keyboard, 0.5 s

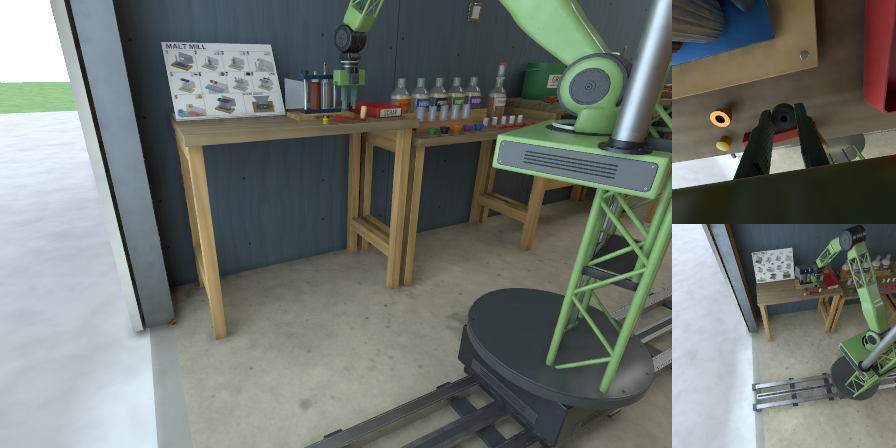R 50 180 1505, 0 100 0, 88 0 48, 27. Base. Camera 1018, 0 40 92, 100 -1 0

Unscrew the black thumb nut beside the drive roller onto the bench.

> f30 e2 x27
